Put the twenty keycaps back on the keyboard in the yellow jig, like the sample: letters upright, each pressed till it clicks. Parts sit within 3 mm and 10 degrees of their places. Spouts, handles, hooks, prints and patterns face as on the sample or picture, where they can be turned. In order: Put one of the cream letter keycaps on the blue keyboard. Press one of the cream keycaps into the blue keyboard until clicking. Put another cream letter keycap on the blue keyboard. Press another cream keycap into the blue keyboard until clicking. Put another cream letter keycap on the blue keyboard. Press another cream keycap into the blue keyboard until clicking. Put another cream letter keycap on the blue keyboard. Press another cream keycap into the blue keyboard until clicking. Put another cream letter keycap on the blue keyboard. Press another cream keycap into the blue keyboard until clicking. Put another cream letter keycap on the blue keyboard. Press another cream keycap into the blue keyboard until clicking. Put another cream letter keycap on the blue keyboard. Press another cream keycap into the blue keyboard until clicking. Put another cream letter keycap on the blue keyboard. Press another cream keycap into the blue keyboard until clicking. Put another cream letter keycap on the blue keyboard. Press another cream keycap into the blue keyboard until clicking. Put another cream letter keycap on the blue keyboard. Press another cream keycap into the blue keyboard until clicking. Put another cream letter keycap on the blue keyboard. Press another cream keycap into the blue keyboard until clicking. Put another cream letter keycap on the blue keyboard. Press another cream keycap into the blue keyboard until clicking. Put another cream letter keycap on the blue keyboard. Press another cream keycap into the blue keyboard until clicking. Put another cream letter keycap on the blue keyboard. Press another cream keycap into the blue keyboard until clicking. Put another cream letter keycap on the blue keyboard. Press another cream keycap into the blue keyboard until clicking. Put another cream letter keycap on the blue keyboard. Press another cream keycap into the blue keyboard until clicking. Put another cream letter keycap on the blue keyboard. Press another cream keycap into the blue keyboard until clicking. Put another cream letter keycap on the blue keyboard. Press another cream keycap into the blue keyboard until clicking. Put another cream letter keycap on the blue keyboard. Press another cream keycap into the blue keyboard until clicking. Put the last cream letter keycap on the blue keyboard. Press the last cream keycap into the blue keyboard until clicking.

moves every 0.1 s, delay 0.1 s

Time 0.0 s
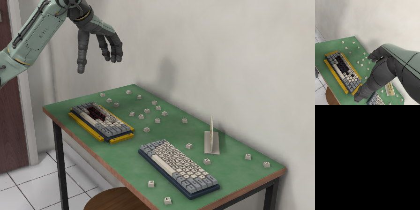C524 R452601554500600500552500585115t519487648i527625649m505626650r484626645e379603527

hold
Rm500498500
Ri497500500m500477498r500488501
Ri495500500m501448482r500451492
Ri493500499m502437455r502431465
Rm502456451r503443438
Rm502482467r504475447
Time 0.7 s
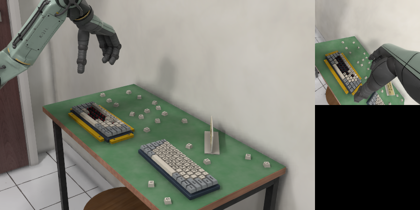C524 R452601554500600500552500585091t519487648i522623649m506570628r483573634e379603527

Rm501496487
Rm500499493r500500492
Rm500500494
B500500499
B500500495
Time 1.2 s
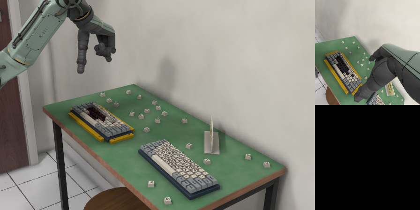C524 R452601554500600500552500585081t520487647i520621650m508552591r487548580e379603527

B500500490
B500500485
B500500480
B500500475
R500500499 B500500471
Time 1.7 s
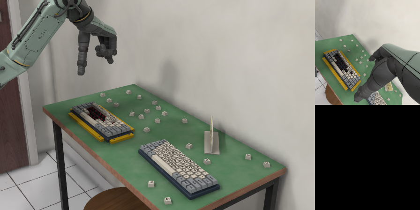C524 R454601549500600500556500583081t520487647i520621650m508553590r487548580e379603525

B500500467
B500500463
B500500459
B500500455
B500500451
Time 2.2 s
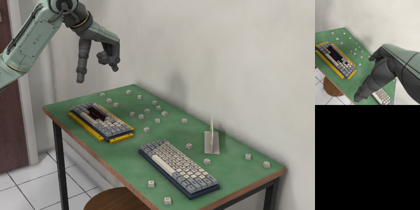C524 R458601531500600500566500575081t520487647i520621650m508553590r487548580e380603517

B500500448
B500500445
R500500499 B500500442
B500500439
B500500437
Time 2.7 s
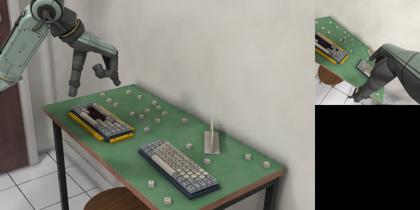C524 R459601503500600500580500560081t520487647i520621650m508553590r487548580e380603504

B500500434
B500500433
B500500432
B500500431
B500500430
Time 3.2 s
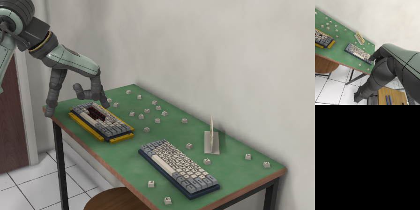C524 R453601468500600500593500538081t520487647i520621650m508553590r487548580e377603490

B500500429
B500500429
B500500430
B500500431
B500500431
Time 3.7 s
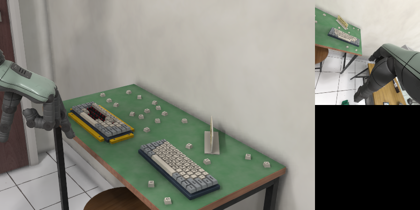C524 R437601435500600500599500512081t520487647i520621650m508553590r487548580e369603476

B500500432
B500500435
B500500437
B500500438
B500500441
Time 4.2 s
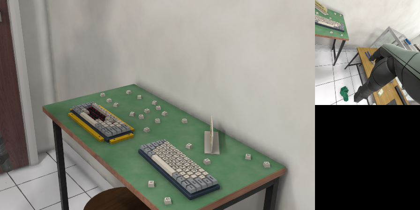C524 R414601408500600500599500486081t520487647i520621650m508553590r487548580e359603465

B500500444
B500500447
B500500450
B500500454
B500500458
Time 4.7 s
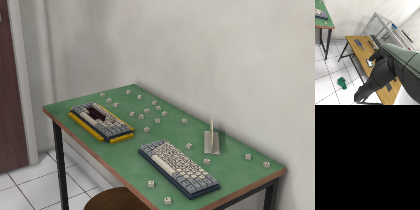C524 R390601391500600500594500466081t520487647i520621650m508553590r487548580e348603458

B500500462
R501500501 B500500466
B500500470
B500500475
B500500479
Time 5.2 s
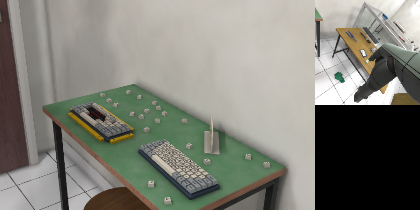C524 R372601382500600500588500453081t520487647i520621650m508553590r487548580e341603454

B500500484
R501499500 B500500489
B500500494
B501500499
B503500507
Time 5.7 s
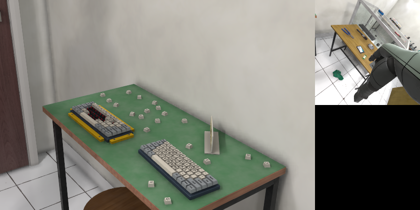C524 R366601380500600500585500448081t520487647i520621650m508553590r487548580e338603453

B506500517
B511500528
R502501500 B515500537
B518501544
R502500501 B520501551
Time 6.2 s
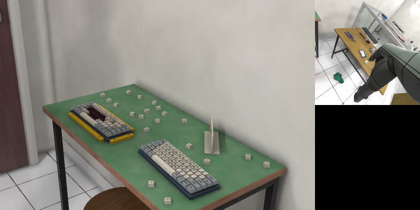C524 R379601381500600500589500454081t520487647i520621650m508553590r487548580e346603453

B522501556
B524501560
B526502563
B526502564
B525502562
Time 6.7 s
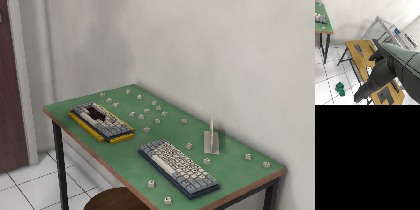C524 R417601392500600500597500475081t520487647i520621650m508553590r487548580e369603454

R500500501 B524501559
B523501555
B521501551
B518501546
B515501538
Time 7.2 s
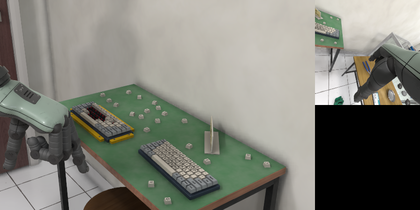C524 R453601411500600500600500497081t520487647i520621650m508553590r487548580e392603461

R498499499 B512501528
B508500518
B504500509
R499500499
hold
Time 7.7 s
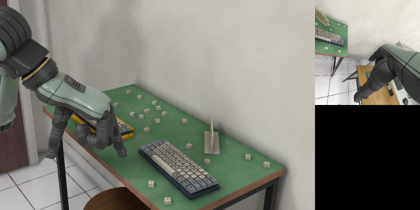C524 R467601421500600499600500506081t520487647i520621650m508553590r487548580e402603465

hold
hold
R502502509t500501500i499500500
R503504519500499500500t500504501i500497500
R505506531501498500500t500507501i500494500
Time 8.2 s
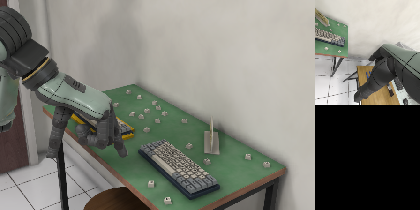C524 R467602422500600500600500507080t520487648i519620650m508553590r487548580e402604466

R507507542501498500500t500509501i500491500
R507509550501497500500t500510500i500491500
R507511553501497500500t500510500i500490500
R507511554502497500500t500510500i500490497
R506511553502497500500t500510499i500489491
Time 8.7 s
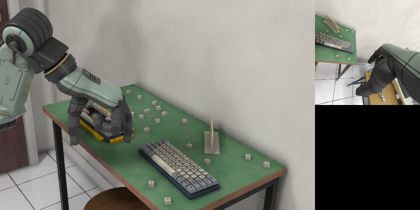C524 R471606445500600501599500511059t520501649i519607650m508553590r487548580e399609480

R505511554502497500500t500510495i501490487
R505511554502497500500t500511487i502491484
R504511554502497500500t502511482i503492489
R503511554502497500500t502508486i502492495
R501511554502497500500t501507493i501491500
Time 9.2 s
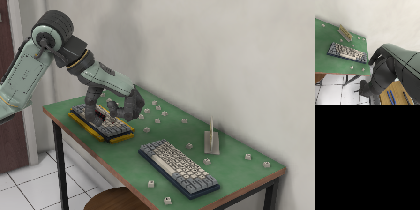C524 R474612475499600503599500516032t521520636i522589631m508553590r487548580e391613495

R501511554502497500500t500508498i500495500
R500512554502497500500t500509499i500495500
R500512554502497500500i500496500
R499512554502497500500t500501500
R498512554502497500500t500501500
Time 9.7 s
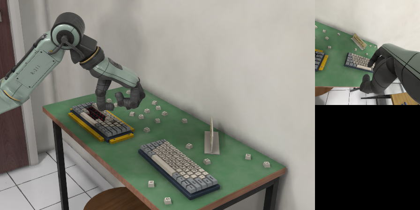C524 R475618505498600505598501522014t522532629i523579631m508553590r487548580e381614502

R497511554503497500500t500502500
R496512554503497500500t500500499i500498499
R495512553502497500500t501504498i501495497m500500498r500500498
R494512554502497500500t500502500i500501500m500500501r499500500
R494512554502496500500t500501501i500502501m500500501r500500501
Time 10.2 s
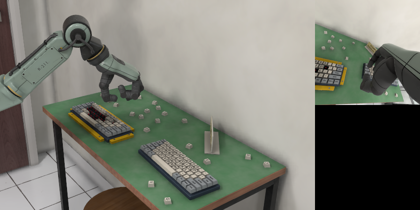C524 R473625535497600507596501527011t522534628i524575630m508552589r487548579e377615504

R493512553502496500500r500500501
R492512553503497500500
R491512553503497500500
R490513553502497500500
R489513553502497501500
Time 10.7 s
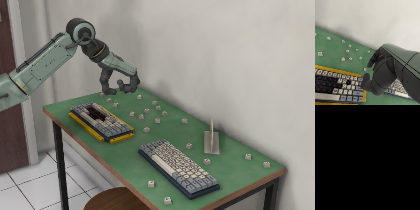C524 R469631564496600509594500533011t522535629i524577631m508552590r487548580e379614506

R488512553502497501500
R487512552502497500500
R486512552502497500500
R485513552502497501500
R485513552503497501500
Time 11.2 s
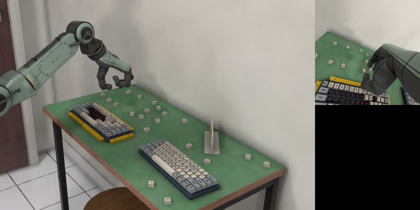C524 R462638593495599511592500539011t522535629i524577631m508552590r487548580e384614513

R484513551503497501500
R483513550502497501500
R482513550502497500500
R482513548502497500500
R484512542502497501500
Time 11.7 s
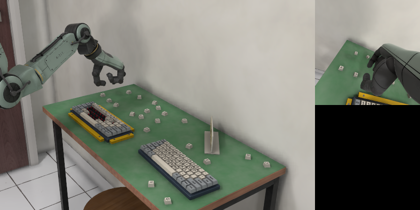C524 R453646621493599513590500544011t522535629i524577631m508552590r487548580e388611525

R488510531
R492508520501499500500
R497504510501499500500
hold
hold
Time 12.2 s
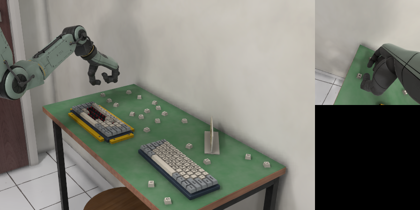C524 R446651636492599514588500547011t522535629i524577631m508552590r487548580e390609533

hold
R500500500
hold
R500502500
R500507500
R499513499500499500500
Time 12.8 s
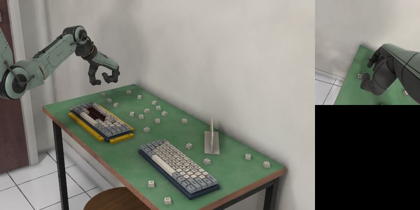C524 R447651636492599515588500547011t522535629i524577631m508552590r487548580e390609533

R498518499
R498519499500499500500
R499515499500499500500
R500510499
hold
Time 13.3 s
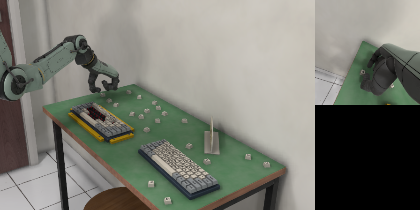C524 R446660636492599514587500549011t522535629i524577631m508552590r487548580e389610532

hold
hold
R500503504500499500500
R500507508500498500500t500502500i500498500
R500508507t500501500i500499500
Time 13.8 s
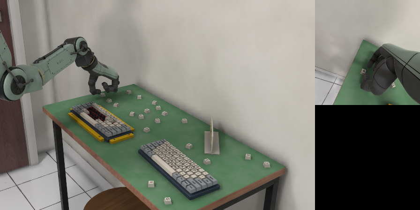C524 R446661636492599514587500549011t522535629i524577631m508552590r487548580e389610532

R499507504t500503499i500497499m500500497r500500497
Rt500502500i500498500m500500499r500500499
Rt500501499i500498499
Rt500499500i500500501m500500502r500500502
Rt500502500i500497500r500500501
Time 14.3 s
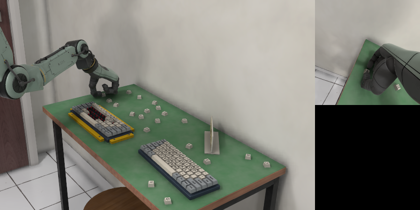C524 R446664638492599514586500550006t522538628i524574630m508552589r487548579e390609534

Rt500503501i500496501
Rt500504500i501495500
Rt500504500
hold
Rt500499499i500498499m500500499
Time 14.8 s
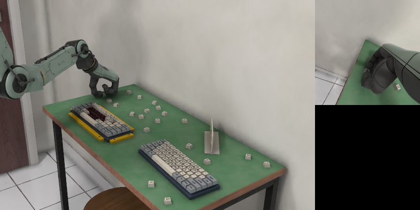C524 R446664638492599514586500550001t522541629i525571631m508552590r487548580e390609533

Rt500501498i500496497m500500497r500501497
Ri500496498m500499496r500500496
R500498497t501503499i501496499m500500496
R499493492m500500496r500500497
R497488483m500500496r500500497
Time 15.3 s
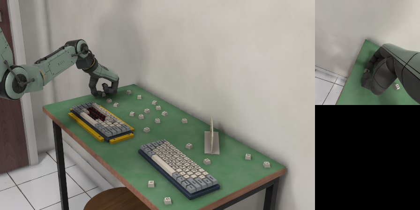C524 R446663638492599514586500550002t522540628i524569631m508552585r487548576e389609533

R494484472500501500500t500504499m500500496r500500497
R493484462m500500497r500501497
R492485455500501500500
R491486452m500501498r500501498
R491489451500501501500
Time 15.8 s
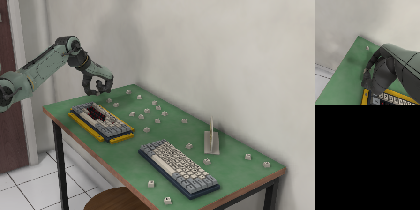C524 R442655619492599515587499549002t522540629i525569631m508552580r487550571e383613519

R492493453
R492497456499501500500
R493503465499501500500
R496509478
R498509489
